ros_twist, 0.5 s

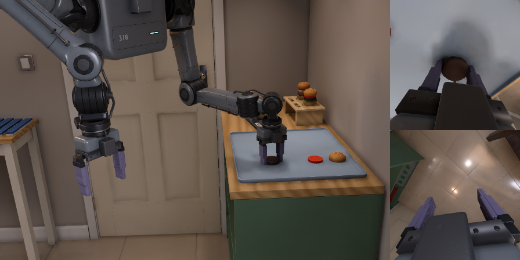R 353 -402 1045, 0 0 -100, 0 -100 0, 94. L 429 263 877, 0 0 -100, -51 -86 0, 55. Base. Camera 1095 -907 1460, -62 71 -33, 76 64 -6

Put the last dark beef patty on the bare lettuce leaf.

right_twist: {linear: {x: 0.000, y: 0.000, z: 0.000}, angular: {x: 0.00, y: 0.00, z: 0.00}}
right_gripper: {position: 0.094}
left_twist: {linear: {x: -0.001, y: 0.000, z: 0.007}, angular: {x: 0.00, y: 0.00, z: 0.00}}
left_gripper: {position: 0.050}
cmd_vel: {linear: {x: 0.000, y: 0.000}, angular: {z: 0.000}}
